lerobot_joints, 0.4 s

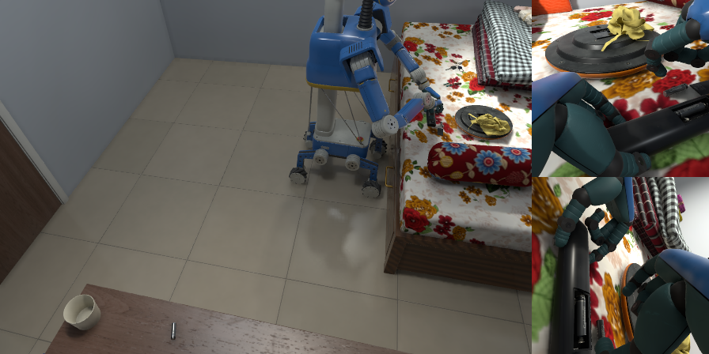R joints 28 41 -54 113 20 -46 8, 517 -31 50, 39 -1 -92, 48 85 20, 38, tips 15 10 114, 15 83 115, 6 44 74. L joints 21 49 -55 112 16 -37 89, 489 63 14, 2 -60 -80, -100 -4 0, 27, tips 20 -17 124, 15 -72 125, 6 -45 63. Torso joints 373. Base. Camera 191 -1914 1429, -25 64 -73, 95 30 -6
{"right_j1.pos": 28.3, "right_j2.pos": 41.3, "right_j3.pos": -54.2, "right_j4.pos": 113.5, "right_j5.pos": 20.4, "right_j6.pos": -45.9, "right_j7.pos": 8.4, "right_grip.pos": 40, "right_thumb_x.pos": 15.3, "right_thumb_y.pos": 10.3, "right_thumb_z.pos": 114.0, "right_index_x.pos": 14.9, "right_index_y.pos": 83.2, "right_index_z.pos": 115.3, "right_middle_x.pos": 6.3, "right_middle_y.pos": 43.5, "right_middle_z.pos": 74.3, "left_j1.pos": 21.0, "left_j2.pos": 49.2, "left_j3.pos": -55.3, "left_j4.pos": 112.0, "left_j5.pos": 16.2, "left_j6.pos": -36.6, "left_j7.pos": 89.0, "left_grip.pos": 28, "left_thumb_x.pos": 19.7, "left_thumb_y.pos": -17.1, "left_thumb_z.pos": 124.3, "left_index_x.pos": 15.3, "left_index_y.pos": -72.5, "left_index_z.pos": 125.3, "left_middle_x.pos": 6.2, "left_middle_y.pos": -44.8, "left_middle_z.pos": 62.9, "t1.pos": 372.9, "forward.pos": 0.0, "left.pos": 0.0, "turn_left.pos": 0.0}

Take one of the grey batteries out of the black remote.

{"right_j1.pos": 34.4, "right_j2.pos": 48.4, "right_j3.pos": -62.3, "right_j4.pos": 113.3, "right_j5.pos": 29.1, "right_j6.pos": -33.3, "right_j7.pos": -5.6, "right_grip.pos": 40, "right_thumb_x.pos": 15.2, "right_thumb_y.pos": 9.4, "right_thumb_z.pos": 114.1, "right_index_x.pos": 15.6, "right_index_y.pos": 83.7, "right_index_z.pos": 115.5, "right_middle_x.pos": 6.4, "right_middle_y.pos": 43.6, "right_middle_z.pos": 74.1, "left_j1.pos": 21.0, "left_j2.pos": 49.1, "left_j3.pos": -55.3, "left_j4.pos": 111.9, "left_j5.pos": 16.2, "left_j6.pos": -36.6, "left_j7.pos": 89.0, "left_grip.pos": 12, "left_thumb_x.pos": 19.7, "left_thumb_y.pos": -44.1, "left_thumb_z.pos": 117.3, "left_index_x.pos": 18.6, "left_index_y.pos": -46.9, "left_index_z.pos": 117.5, "left_middle_x.pos": 6.3, "left_middle_y.pos": -44.8, "left_middle_z.pos": 63.0, "t1.pos": 373.1, "forward.pos": 0.0, "left.pos": 0.0, "turn_left.pos": 0.0}
